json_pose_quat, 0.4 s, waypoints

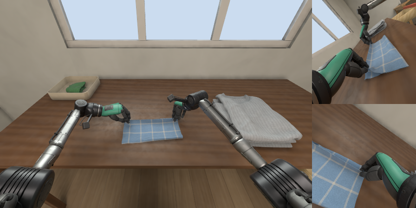R 639 -103 830, -9 20 -98, 99 10 -7, 0, tips 15 39 125, 20 52 126, 4 51 126, -12 47 121, -28 49 109. L 612 150 837, 15 -48 -87, -24 83 -50, 0, tips 13 -40 124, 22 -48 125, 4 -50 127, -13 -47 121, -28 -48 109. Base. Head 0 32. Camera 138 0 1323, 78 0 -62, 0 -100 0
{"right": {"position": [0.639, -0.103, 0.830], "rotation": [0.101, -0.668, -0.736, -0.044], "gripper": 0.000, "thumb": [0.015, 0.039, 0.125], "index": [0.020, 0.052, 0.126], "middle": [0.004, 0.051, 0.126], "ring": [-0.012, 0.047, 0.121], "little": [-0.028, 0.049, 0.109]}, "left": {"position": [0.612, 0.150, 0.837], "rotation": [0.041, -0.134, 0.957, -0.256], "gripper": 0.000, "thumb": [0.013, -0.040, 0.124], "index": [0.022, -0.048, 0.125], "middle": [0.004, -0.050, 0.127], "ring": [-0.013, -0.047, 0.121], "little": [-0.028, -0.048, 0.109]}, "base": [0.000, 0.000, 0.000], "head": [-0.002, 0.559]}

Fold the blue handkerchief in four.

{"right": {"thumb": [0.017, 0.058, 0.119], "index": [0.020, 0.041, 0.122], "middle": [0.005, 0.046, 0.124]}, "left": {"position": [0.612, 0.151, 0.837], "rotation": [0.041, -0.135, 0.957, -0.255], "thumb": [0.017, -0.056, 0.118], "index": [0.020, -0.039, 0.121], "middle": [0.005, -0.043, 0.123], "ring": [-0.013, -0.046, 0.121]}}
